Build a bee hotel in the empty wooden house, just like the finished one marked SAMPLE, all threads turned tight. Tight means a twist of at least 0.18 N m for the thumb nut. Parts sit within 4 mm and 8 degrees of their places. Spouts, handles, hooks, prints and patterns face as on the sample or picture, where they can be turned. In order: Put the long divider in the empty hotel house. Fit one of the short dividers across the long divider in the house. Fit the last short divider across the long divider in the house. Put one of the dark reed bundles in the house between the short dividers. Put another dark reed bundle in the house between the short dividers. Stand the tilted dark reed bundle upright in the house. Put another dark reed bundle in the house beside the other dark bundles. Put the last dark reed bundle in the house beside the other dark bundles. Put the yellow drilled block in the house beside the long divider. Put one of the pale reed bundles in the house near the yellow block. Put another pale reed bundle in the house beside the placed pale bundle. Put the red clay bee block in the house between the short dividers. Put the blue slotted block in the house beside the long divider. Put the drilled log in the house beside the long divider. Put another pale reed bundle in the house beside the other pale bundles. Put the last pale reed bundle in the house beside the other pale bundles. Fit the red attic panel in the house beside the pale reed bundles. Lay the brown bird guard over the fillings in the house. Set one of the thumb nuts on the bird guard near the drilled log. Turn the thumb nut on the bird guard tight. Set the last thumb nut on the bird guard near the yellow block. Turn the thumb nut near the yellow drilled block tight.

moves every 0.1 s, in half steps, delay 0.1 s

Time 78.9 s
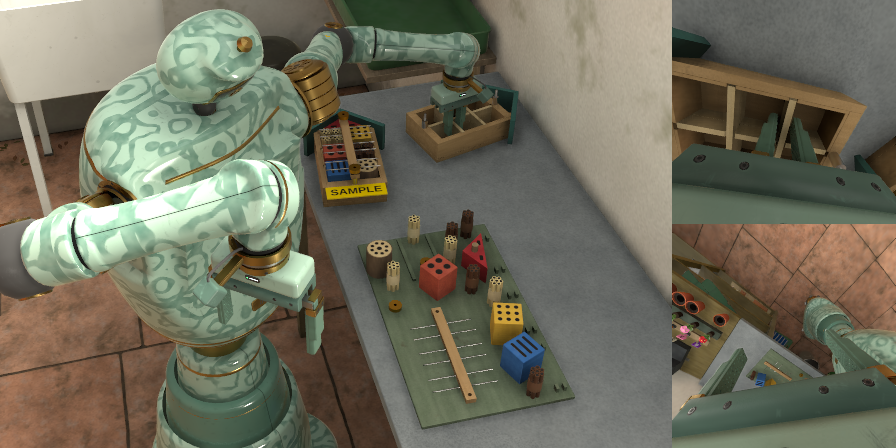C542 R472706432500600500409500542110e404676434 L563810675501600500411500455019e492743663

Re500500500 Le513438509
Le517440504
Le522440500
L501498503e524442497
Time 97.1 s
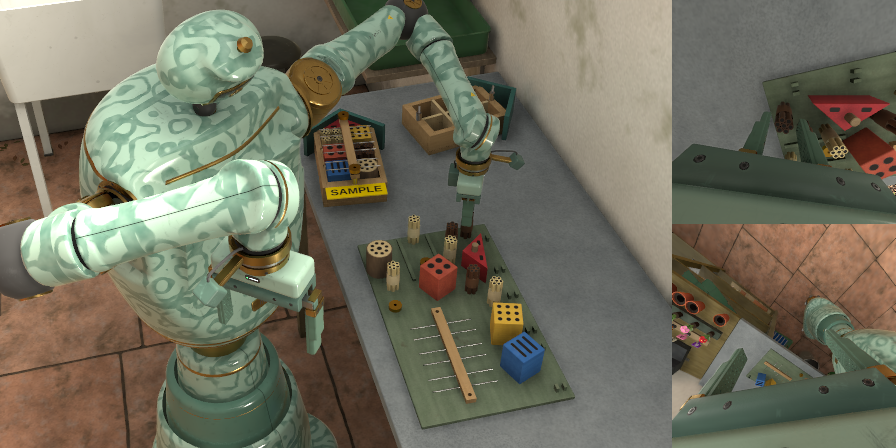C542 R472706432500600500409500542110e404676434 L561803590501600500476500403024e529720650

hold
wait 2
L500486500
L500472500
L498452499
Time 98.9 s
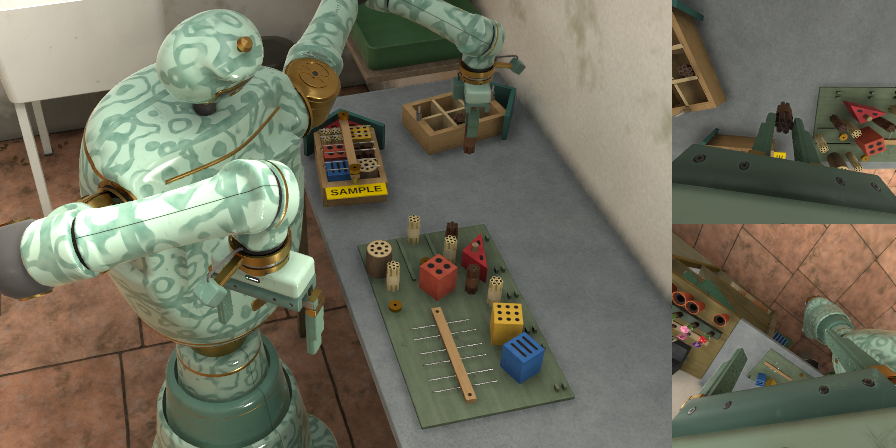C542 R472706432500600500409500542110e404676434 L564772626500600499500499400024e503707662

L509498602503482499500e471500507
L509498602500480500500e477504506
L508500601500480500500e485504504
L509500599503480499500e493506503
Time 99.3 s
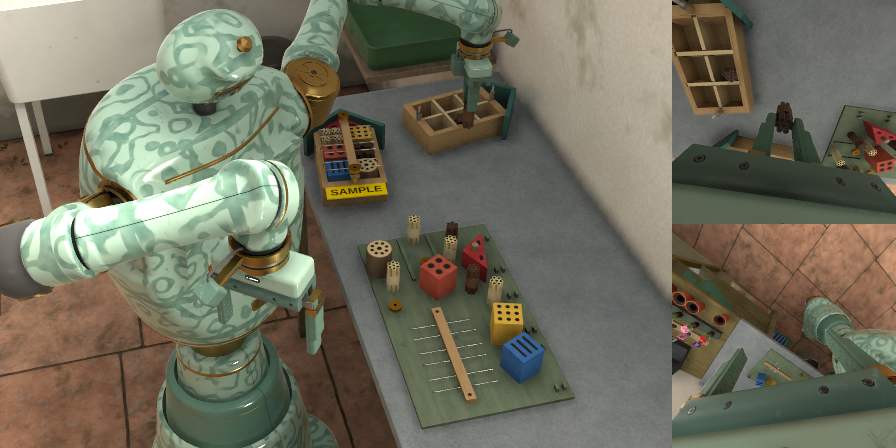C542 R472706432500600500409500542110e404676434 L566772649500600499515499401024e496707664

L510500600503480499500e502508501
L510502600501480498500e507510500
L510506598501480498500e517512499
L509514585503482499500e520516499
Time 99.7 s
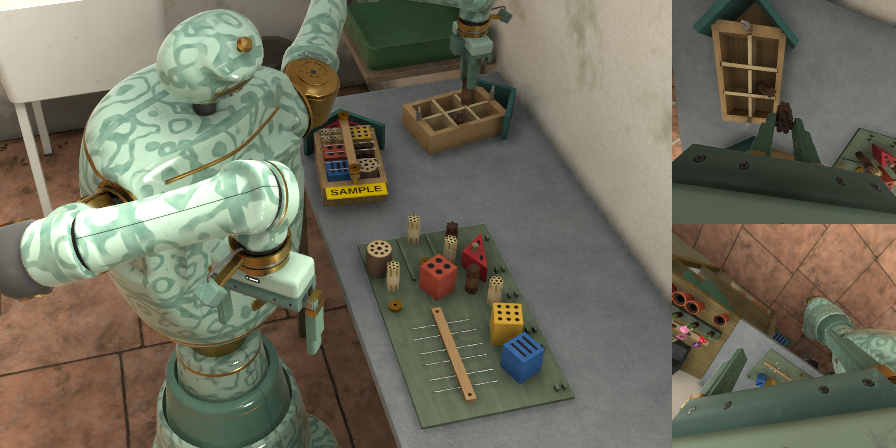C542 R472706432500600500409500542110e404676434 L568773671501600499530499404024e495709664

L509526570503484499500
L507538550502490501500
L504544534
L503538517
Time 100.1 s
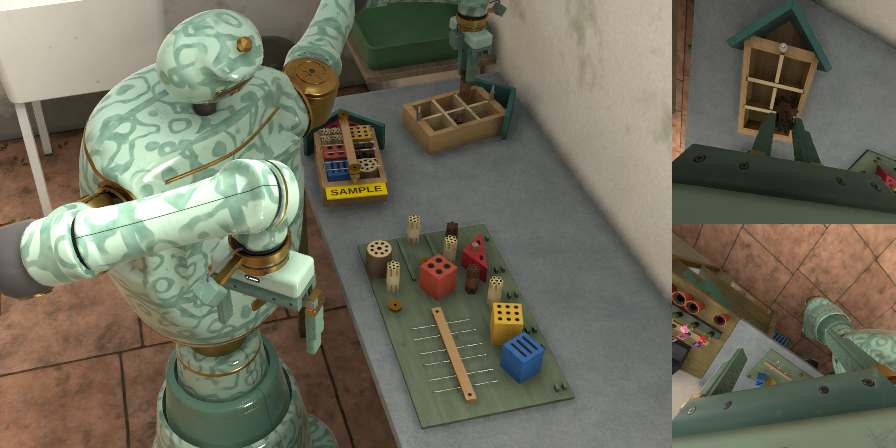C542 R472706432500600500409500542110e404676434 L570780685500600499539499408024e500713664

L501528506
L500516500
hold
hold
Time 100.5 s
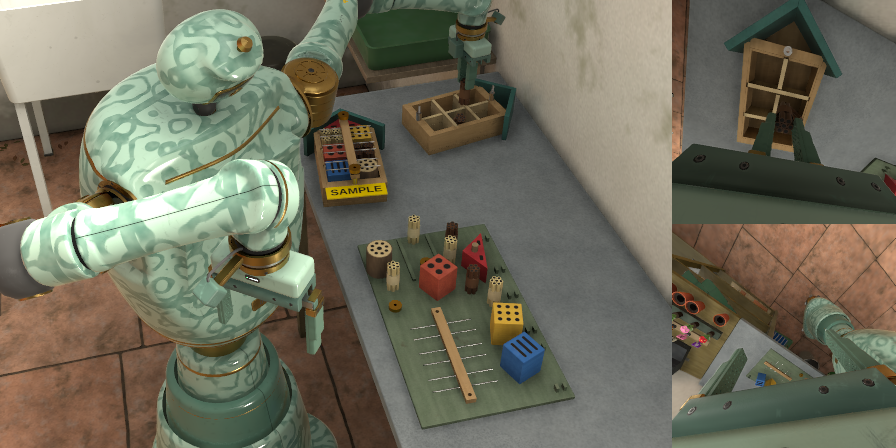C542 R472706432500600500409500542110e404676434 L570785686500600500539500408024e502716664

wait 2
L499500497
L499504494
L498506492498502499500
L500508493
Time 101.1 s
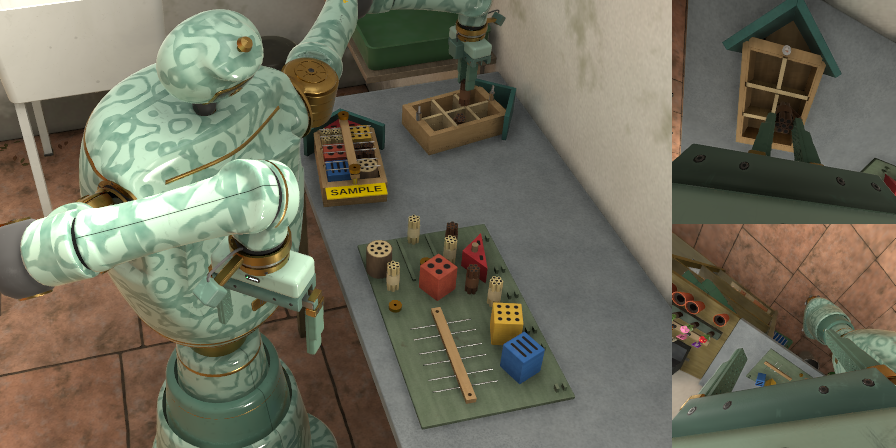C542 R472706432500600500409500542110e404676434 L570785686500600500539500408024e502716664

L501510498
L500510500
L500510500
L500510500
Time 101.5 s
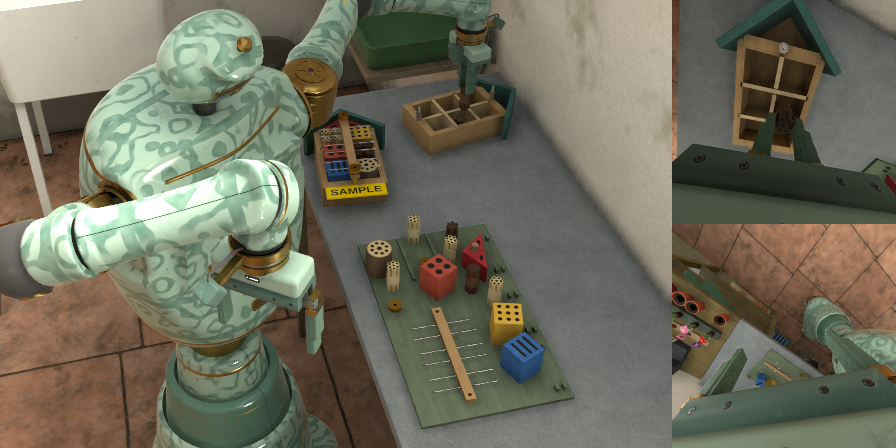C542 R472706432500600500409500542110e404676434 L570788685501600499538499407024e502717664

L500510500
L498510499
L497510501
L499510502
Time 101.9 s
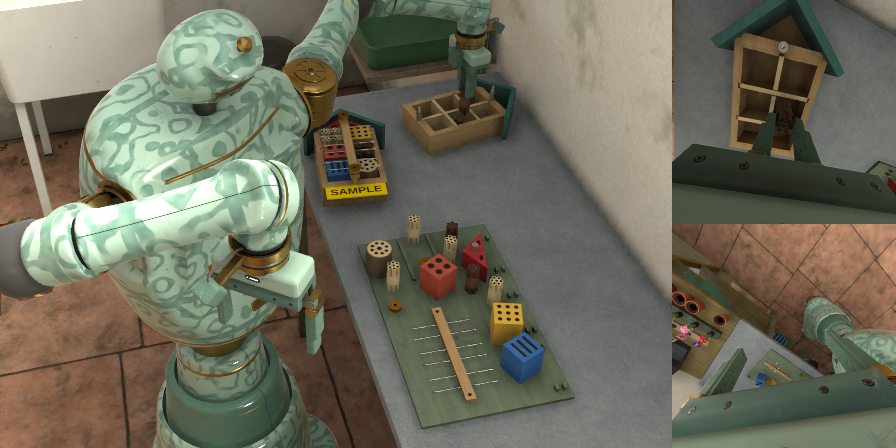C542 R472706432500600500409500542110e404676434 L570790685501600499538499407024e503718664

L500510500
L500510500
L500510500
L500510500
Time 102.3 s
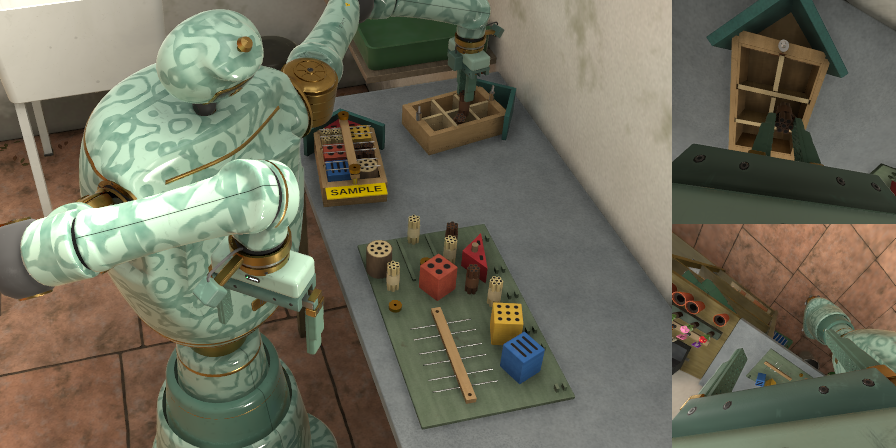C542 R472706432500600500409500542110e404676434 L570792685501600499538499407024e503718664

L499510502
L501508503
L501508503
L501510503
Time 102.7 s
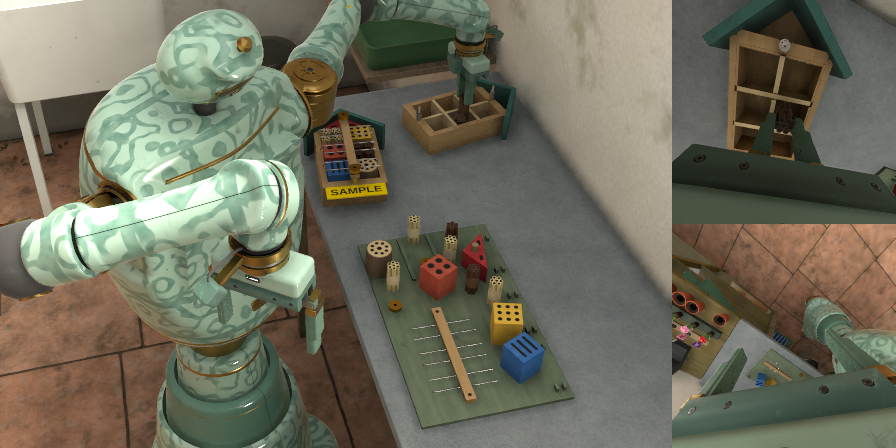C542 R472706432500600500409500542110e404676434 L570795685501600499538499407024e504719663

L501510503
L502510501
L500510500e500510500
L497510501
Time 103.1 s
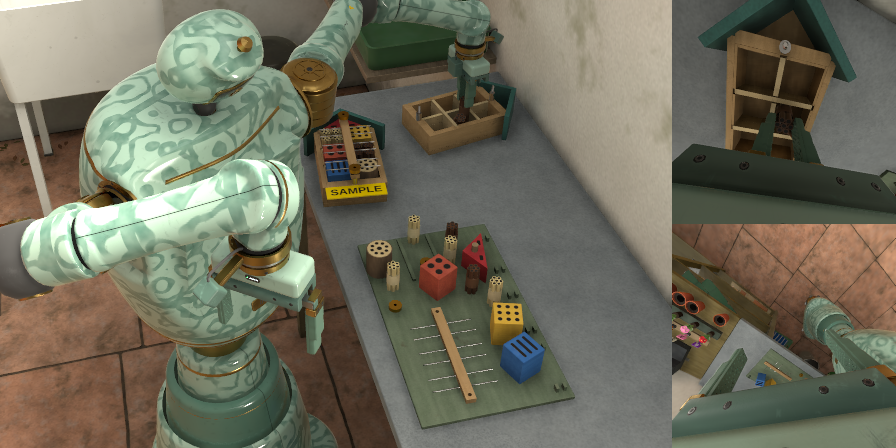C542 R472706432500600500409500542110e404676434 L571797686501600499538499407024e505720663

L497510501
L500510500
L500510500
L500510500
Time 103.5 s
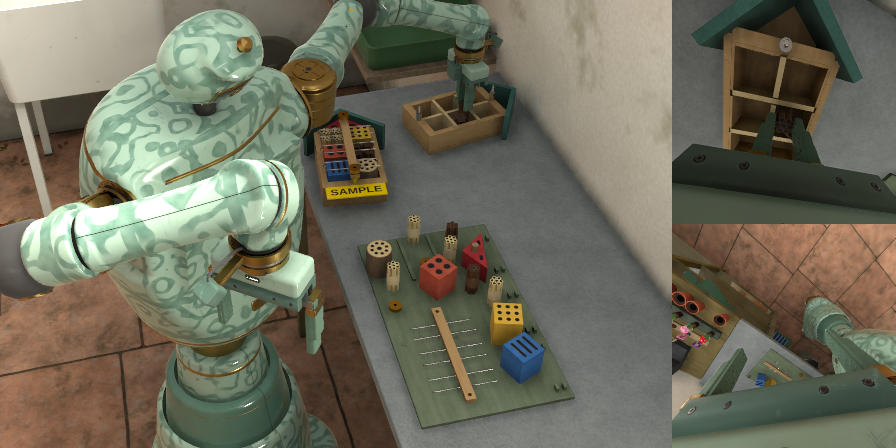C542 R472706432500600500409500542110e404676434 L570800686501600499538499407024e505722663

L500510500
L500510500
L500510500
hold
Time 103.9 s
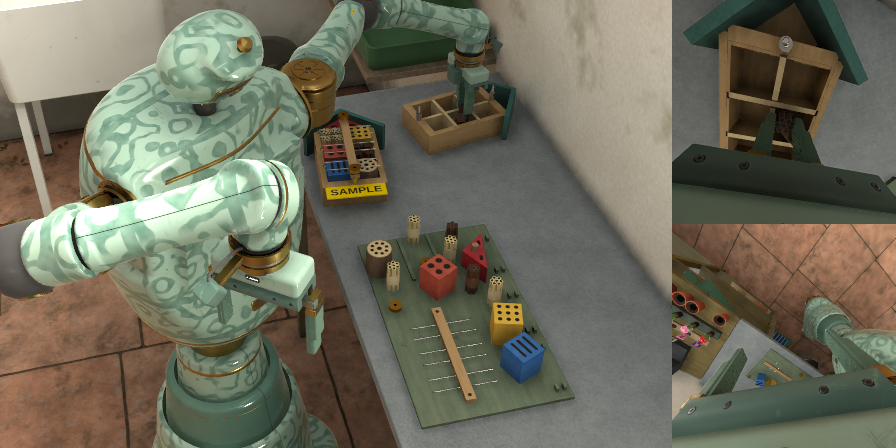C542 R472706432500600500409500542110e404676434 L571802686501600499538499407024e506723663

L500500500
hold
hold
hold
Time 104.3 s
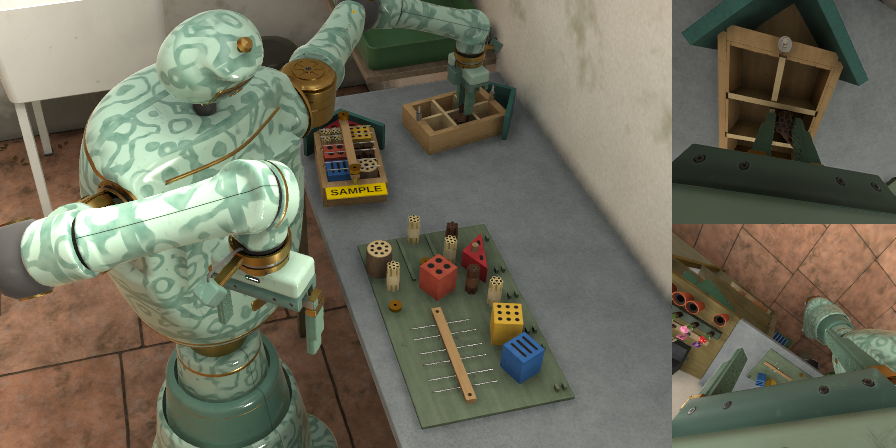C542 R472706432500600500409500542110e404676434 L571802686501600499538499407024e506723663

hold
hold
L499500502500500500510
L499500502500500500507
hold
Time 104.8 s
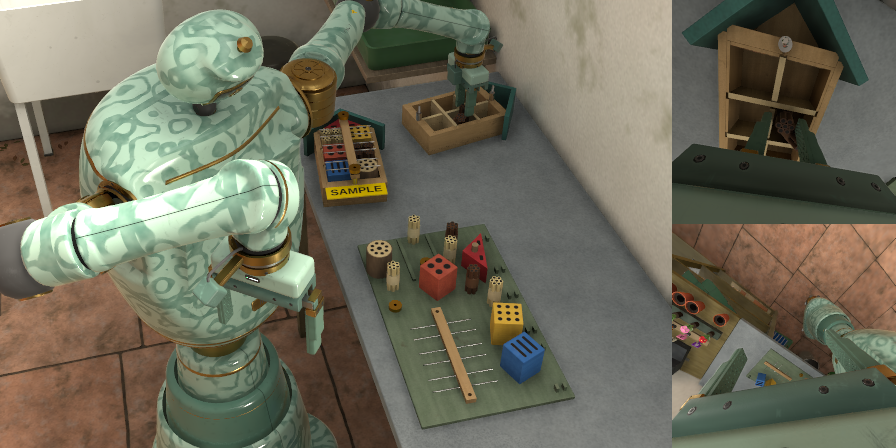C542 R472706432500600500409500542110e404676434 L571802686501600499538499407034e506723663

hold
L498498499
hold
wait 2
L500486500
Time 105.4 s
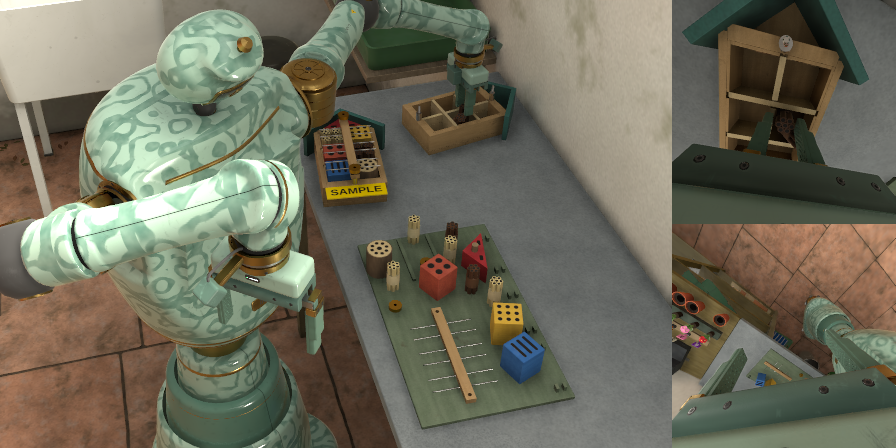C542 R472706432500600500409500542110e404676434 L570802686501600499538499407031e506723663

L500472500500500500508
L499464497502504501500
L499464494502508501500
L499476494503520502500
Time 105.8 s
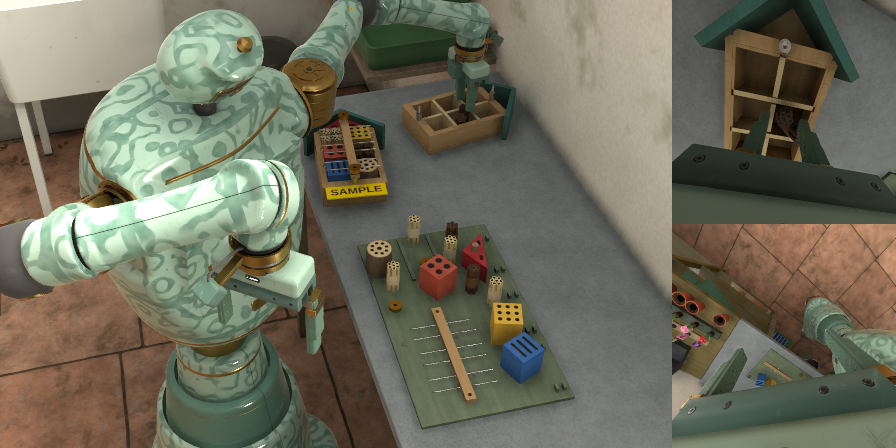C542 R472706432500600500409500542110e404676434 L571797685501600500537500407039e504721663

L496490495506532502500
L497498493508536503500
L498500492507536504500
L498500492507536504500
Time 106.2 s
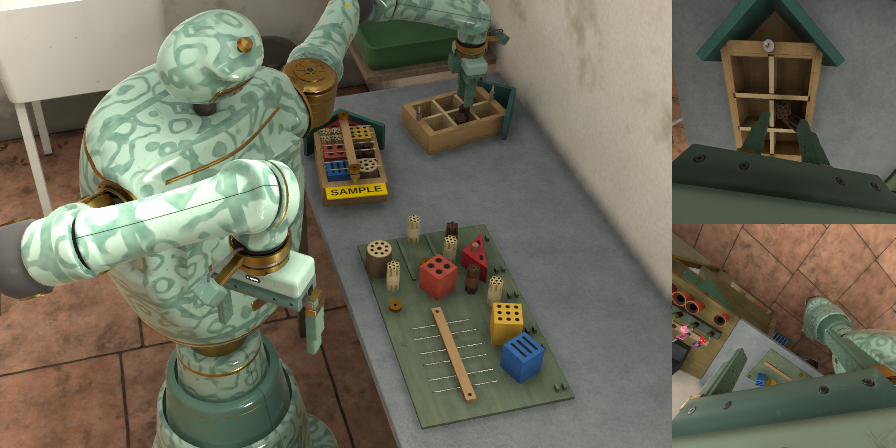C542 R472706432500600500409500542110e404676434 L570794684500600504517504401039e503719664

L497500491507536504500e496506502
L497500491506536506500e494506501
L497500493506536506500e502504501
L498500492507536507500
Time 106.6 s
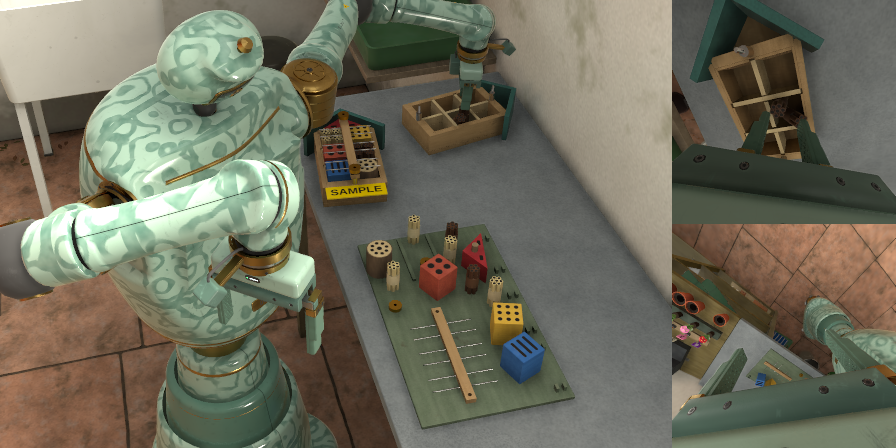C542 R472706432500600500409500542110e404676434 L570794682498600510489509401039e502720664

L497500491507536507500
L497500491504536508500
L496500492504536508500
L497500491506534509500
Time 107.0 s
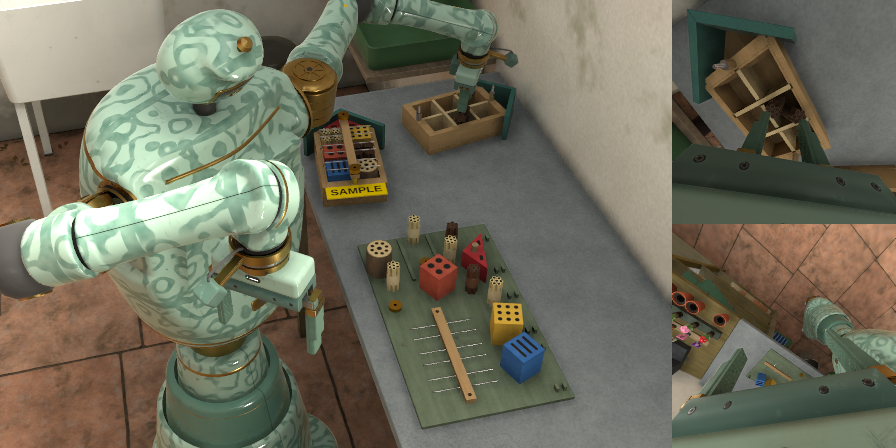C542 R472706432500600500409500542110e404676434 L569794680496599515461513409039e502719664

L497500491505534511500e503506499
L498500492505536511500
L498500492505536511500
L497500491505534511500
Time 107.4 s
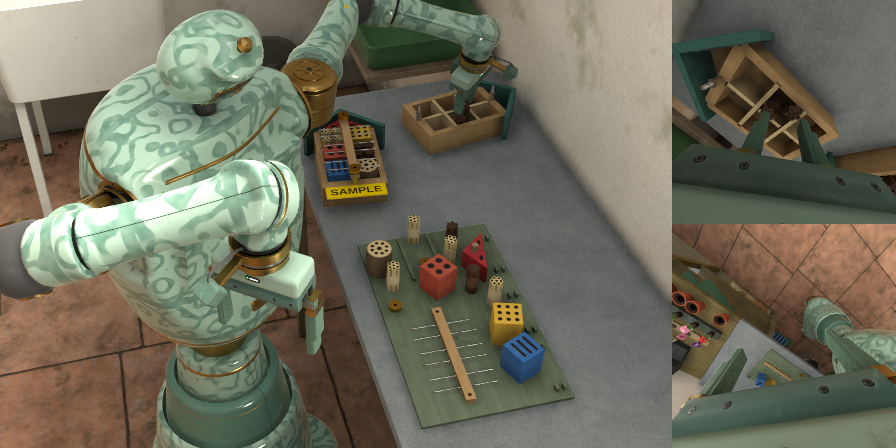C542 R472706432500600500409500542110e404676434 L569794678494598521437513423039e502720664

L497500491505534511500
L497500491504536512500
L498500492504536512500
L497500493504534512500e503506499
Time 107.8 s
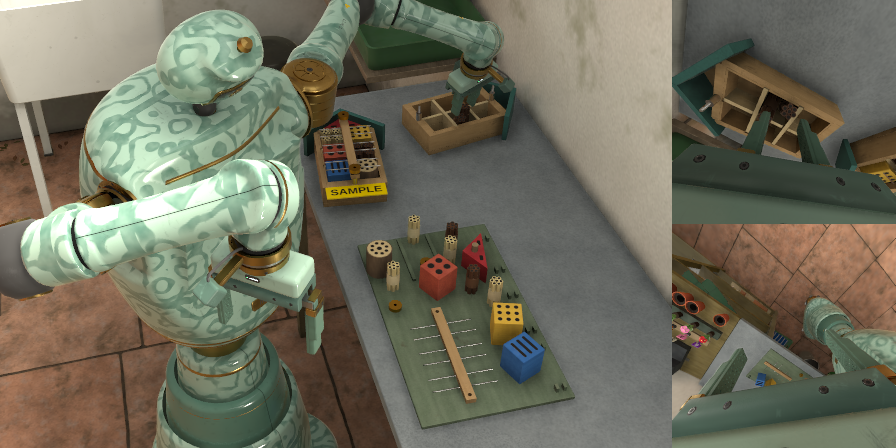C542 R472706432500600500409500542110e404676434 L568795676492596527418509444039e503719663

L497500491504532512500
L497500493502526511500
L498500496502520508500
L499500497502510504500
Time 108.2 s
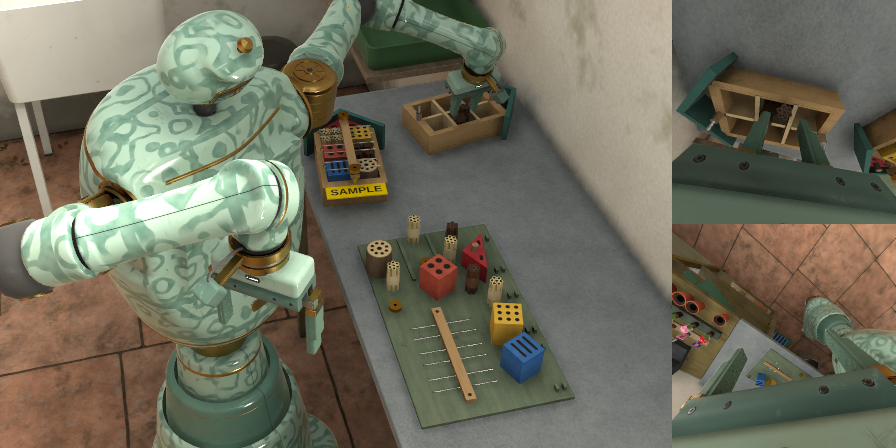C542 R472706432500600500409500542110e404676434 L568795674490594532406502465039e504720663

L498500499
L498500499500500500500
hold
hold
L499508504
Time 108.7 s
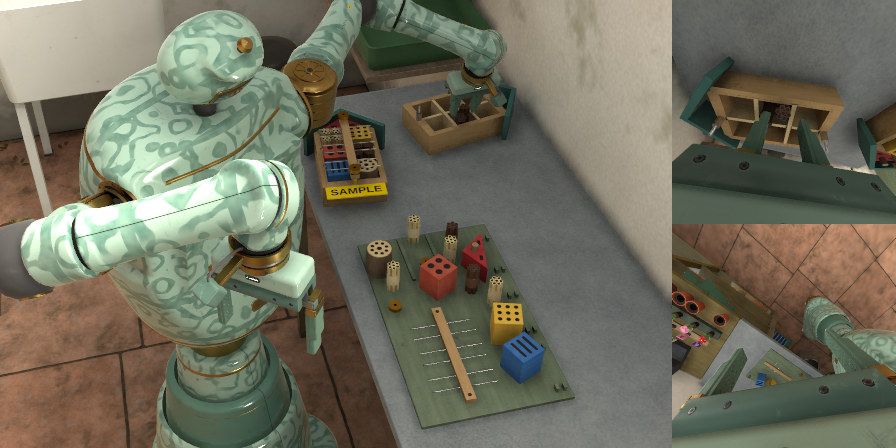C542 R472706432500600500409500542110e404676434 L567795674490594533405501470039e504720663

L499518509
L498524511
L498524511498498499500
L496522509
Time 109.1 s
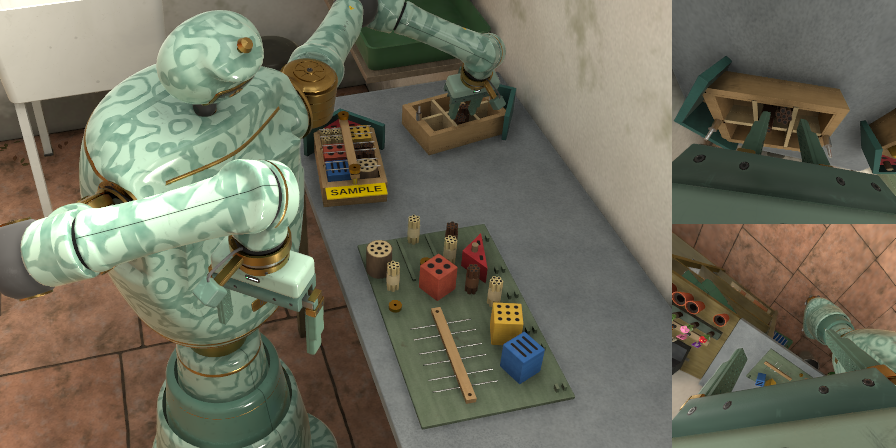C542 R472706432500600500409500542110e404676434 L567798675490594533405500470039e505720663

L496518507
hold
L500502500
L500500500e502508501
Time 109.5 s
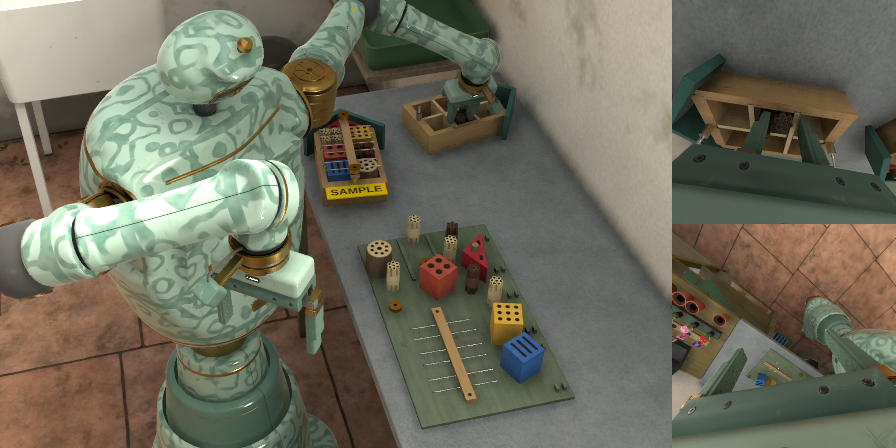C542 R472706432500600500409500542110e404676434 L567802677490594532405501469039e505721663

L500500500500500500481
hold
hold
hold
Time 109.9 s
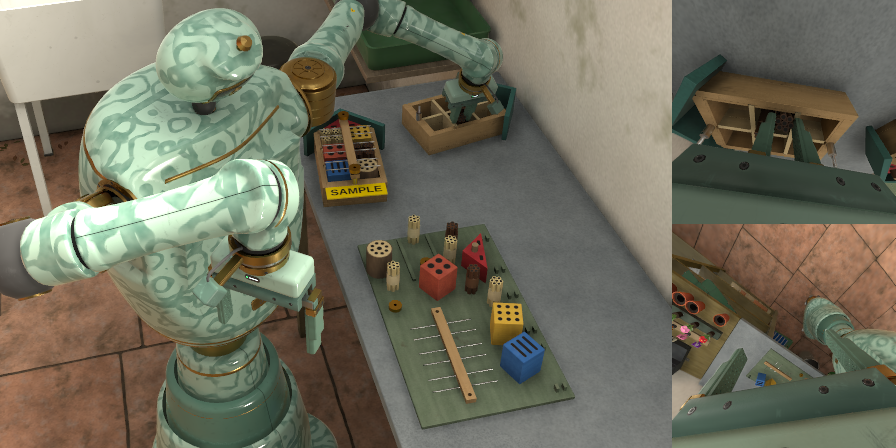C542 R472706432500600500409500542110e404675434 L567802677490594532405501469024e505722663

hold
hold
L499496502496500499500
L499492502491500499500
L497490501486500496500
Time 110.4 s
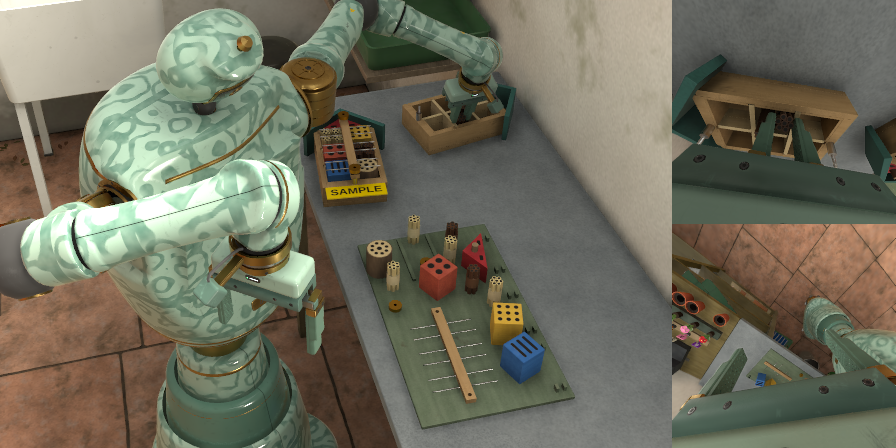C542 R472706432500600500409500542110e404675434 L567802677490595530405500469024e505722663

L497492501478502493500
L499494502472504491500
L501496503471508490500
L501498503469514492500
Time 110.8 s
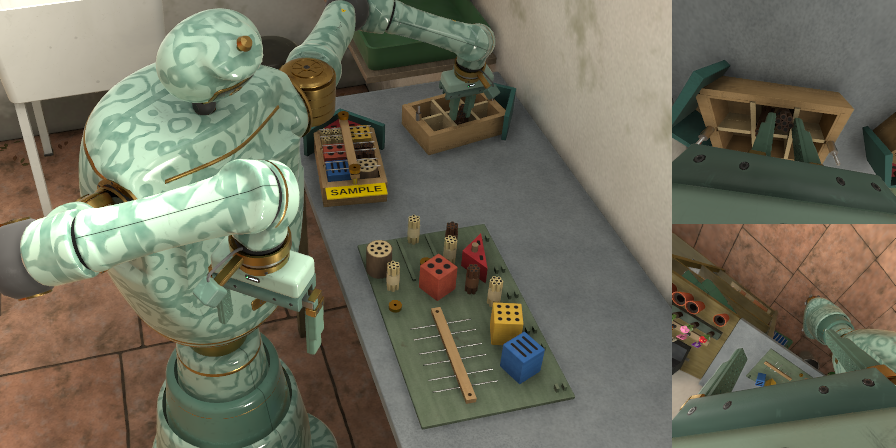C542 R472706432500600500409500542110e404675434 L567800677496599513404500471024e500723664

L499500502469518492500
L501500503471518493500e493530500
L501500503473518494500
L500500500476518496500
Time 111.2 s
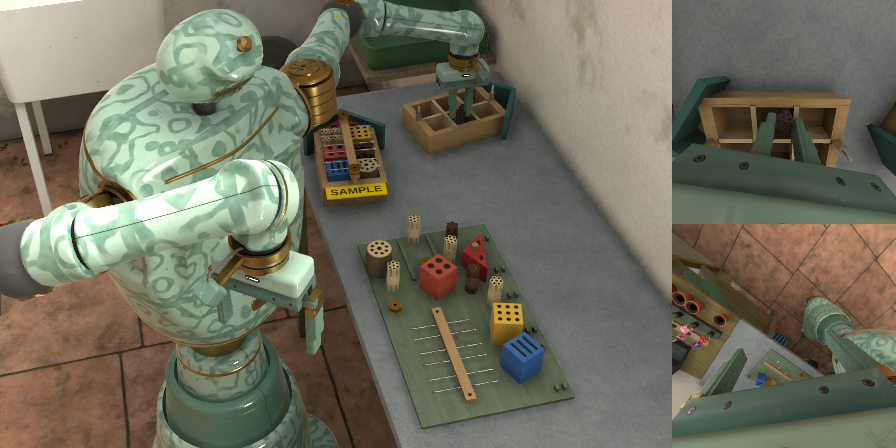C542 R472706432500600500409500542110e404676434 L567800678502600491401500484024e497729665

L499500502479518498500
L499500502484516499500
L500500500488512499500
L500498500494508501500
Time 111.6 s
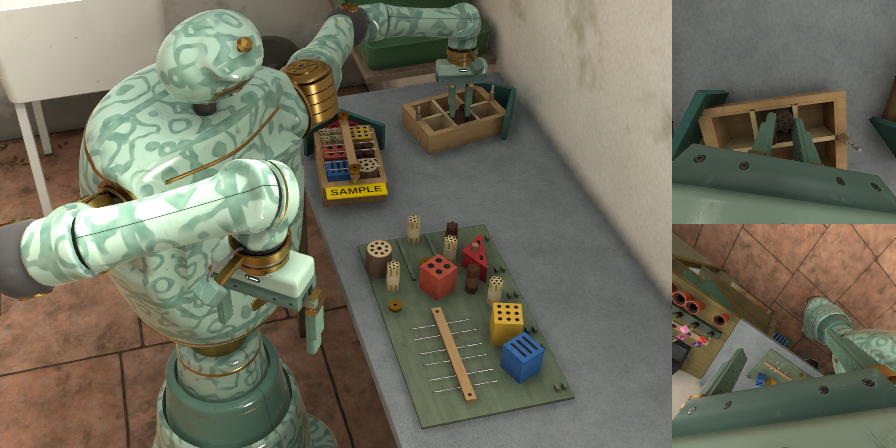C542 R472706432500600500409500542110e404676434 L567800678502597476400501497024e500733664

hold
hold
hold
L500502500
L499506497
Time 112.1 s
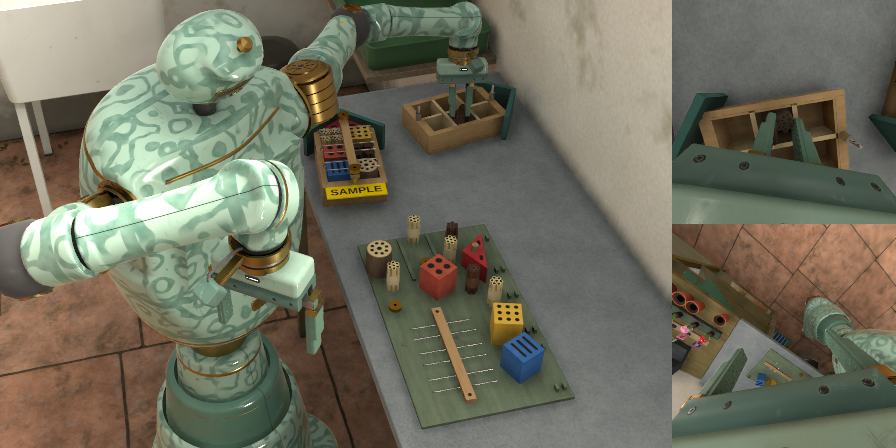C542 R472706432500600500409500542110e404676434 L567800678500597475400500499024e501733664

L501508496
L499508497
L498506499
L500500500
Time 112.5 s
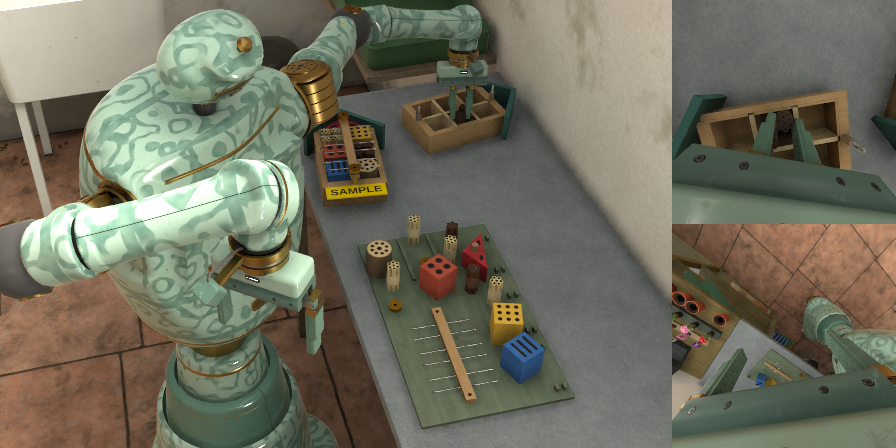C542 R472706432500600500409500542110e404676434 L567802678501597475400501499024e501733663

hold
hold
hold
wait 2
L498500499500500500510
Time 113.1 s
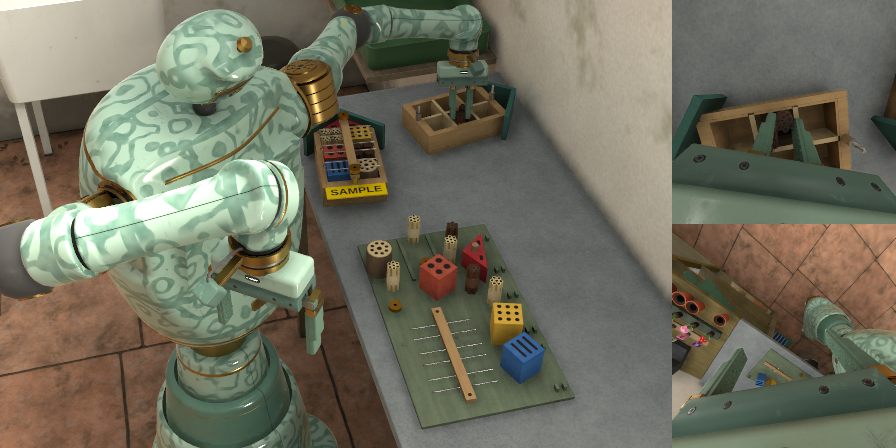C542 R472706432500600500409500542110e404676434 L567802678500597475400500499024e502733663

L498500499500500500507
hold
L500498500
hold
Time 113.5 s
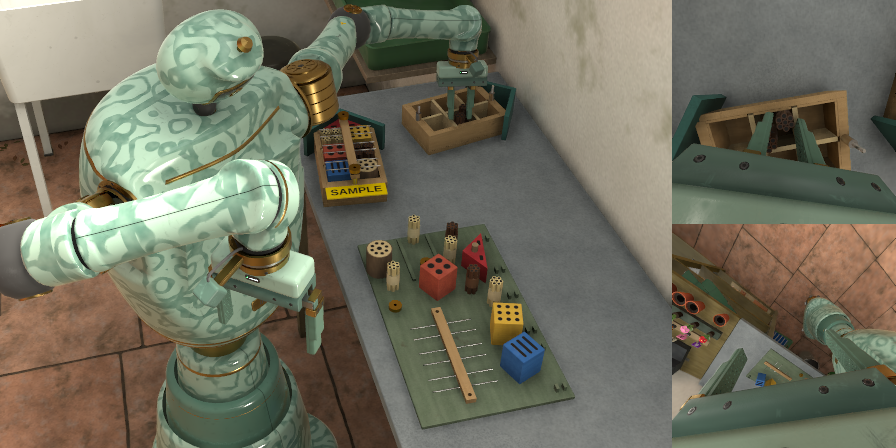C542 R472706432500600500409500542110e404676434 L567802677500597475400500499031e501733663

hold
L500498500
L500486500
L498472499
L497452491
L495438478500498500511
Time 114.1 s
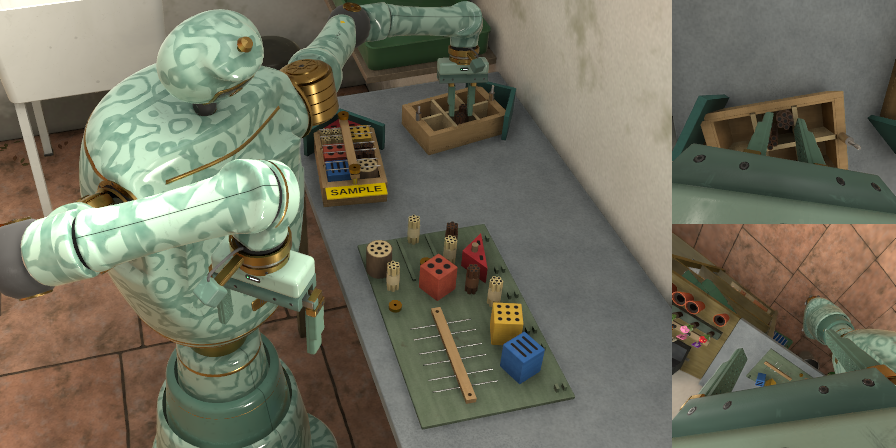C542 R472706432500600500409500542110e404676434 L567799677500597475400500499031e501732664

L489446447503492502500
L486464419507484504500
L484480405507480504500e462476506
L482492400507478504500e473480504
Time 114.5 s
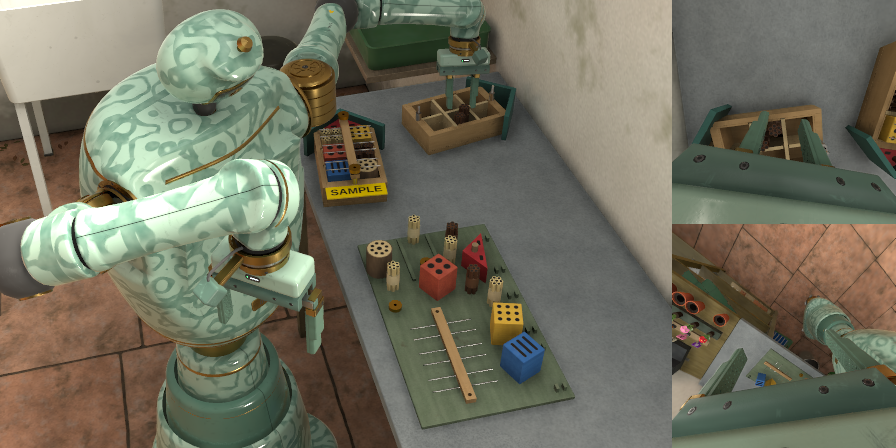C542 R472706432500600500409500542110e404676434 L565788666501598478400499493042e494725666

L481498399507478504500e487478501
L482500400507480504500e498476499
L482500400507480504500e508480498
L484500398505480503500e522480495
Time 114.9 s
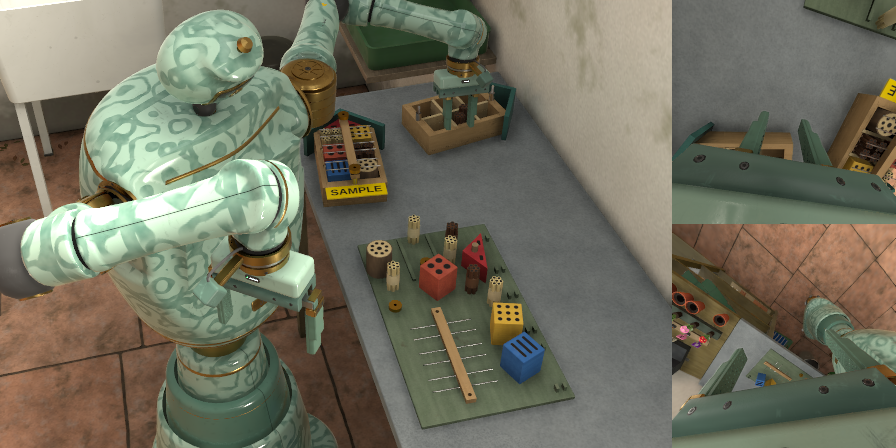C542 R472706432500600500409500542110e404676434 L561787645501599484403497477042e490720666

L482500397505480503500e530480494
L481500399506480502500e540484490
L484500398506482502500e552488486
L482500400506482502500e562494483
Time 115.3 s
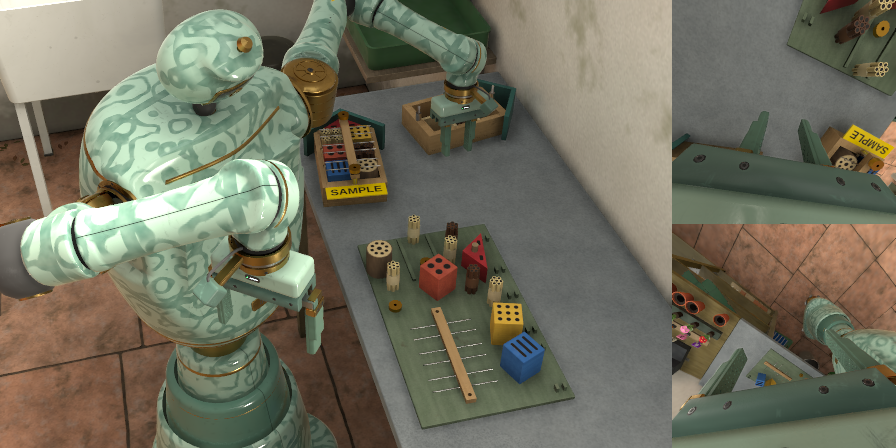C542 R472706432500600500409500542110e404676434 L557787622501599490407497462042e497715665

L484500401506480502500e569500479
L483500402506478502500e580508469
L484506405508478503500e586516464
L485512411507478500500e585520458
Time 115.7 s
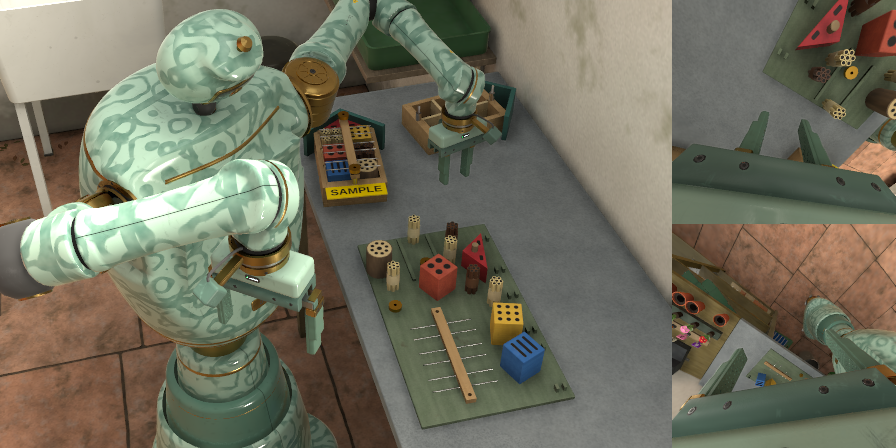C542 R472706432500600500409500542110e404675434 L553787600501600496414498449042e512715660

L487520429504484501500e569526461
L491528448503492499500
L495530471500496500500
L496526488
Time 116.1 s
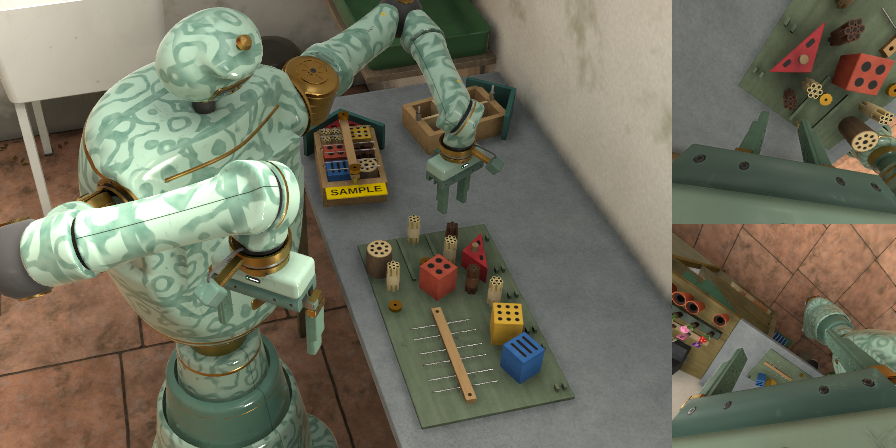C542 R472706432500600500409500542110e404675434 L551791584501600501421501439042e528720651

L498514499
L500504500
hold
hold
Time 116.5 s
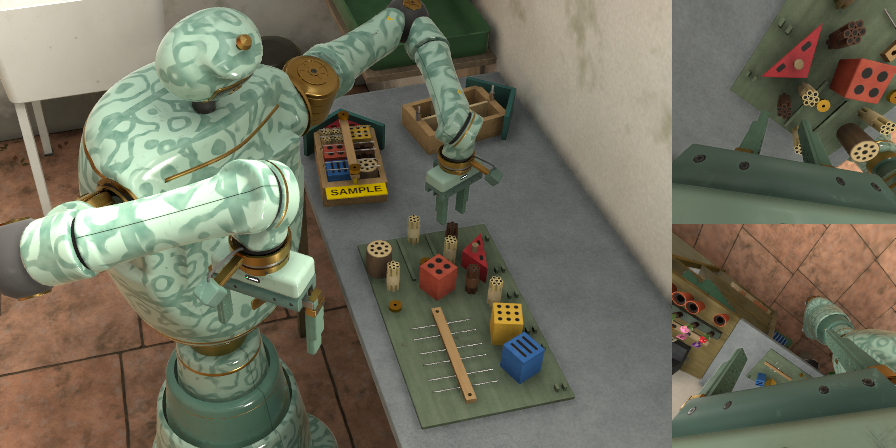C542 R472706432500600500409500542110e404675434 L550795582500600500421500439042e530721650

hold
L499506502
L499514502
L500522500
L502526501
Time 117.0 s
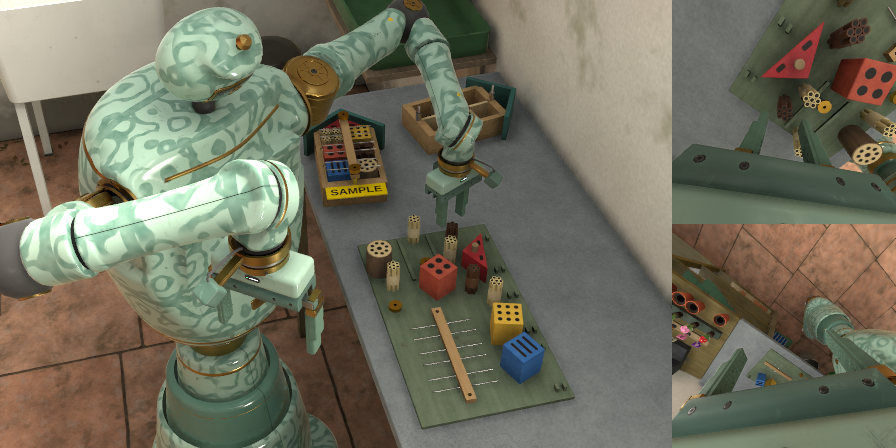C542 R472706432500600500409500542110e404675434 L551797583500600500421500439042e530722649

L502522501
L499516502
L497510501
hold
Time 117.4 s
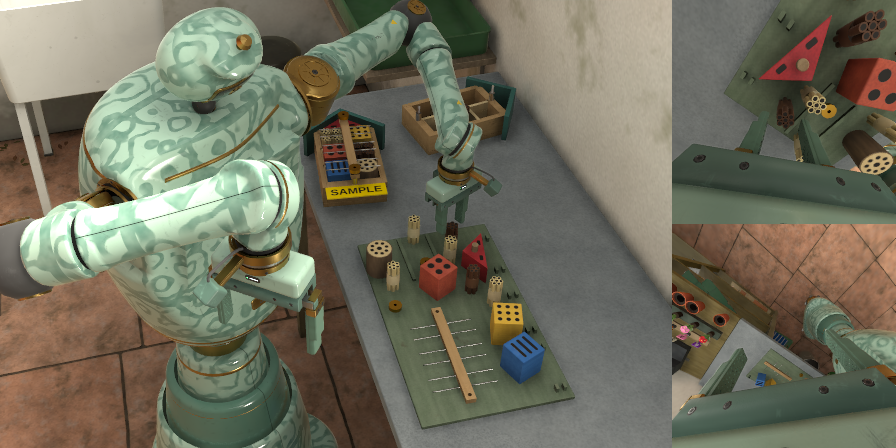C542 R472706432500600500409500542110e404675434 L551802583500600500421500438042e531722648

hold
L500498500500500500478
hold
hold
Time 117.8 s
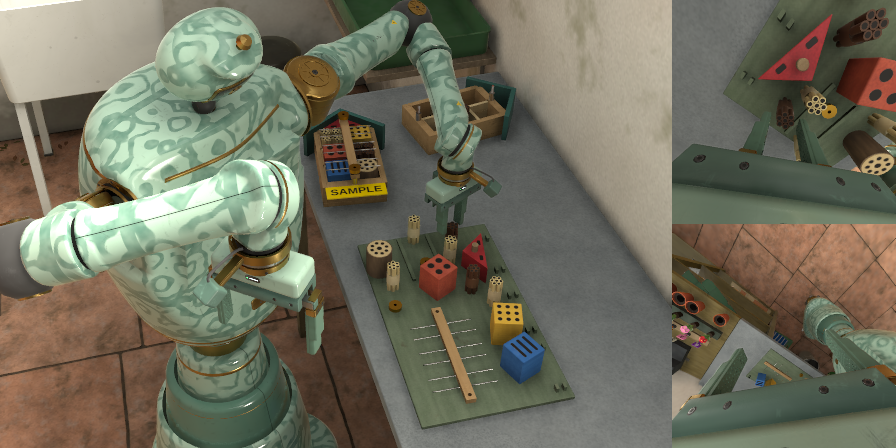C542 R472706432500600500409500542110e404675434 L551802583500600500421500439024e531723648

hold
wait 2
L500486500
L500470500
L499448502
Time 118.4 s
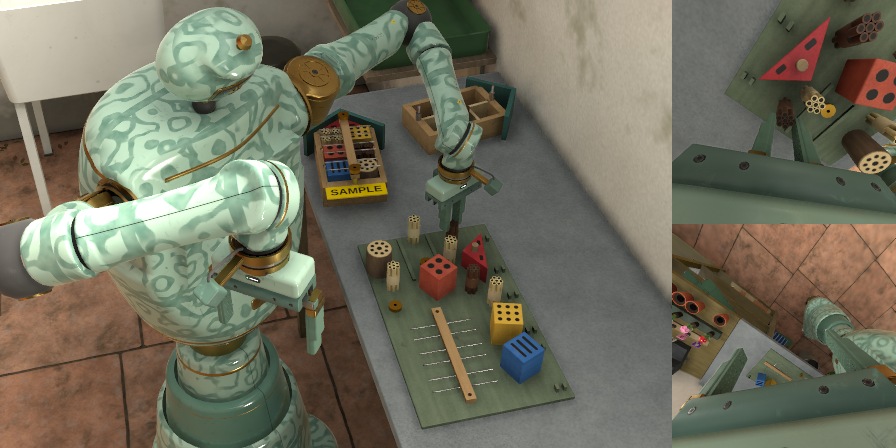C542 R472706432500600500409500542110e404675434 L551800583500600500421500439024e531722649

L499432502
L499422502
L500418507500500500500
L503420531500498500500
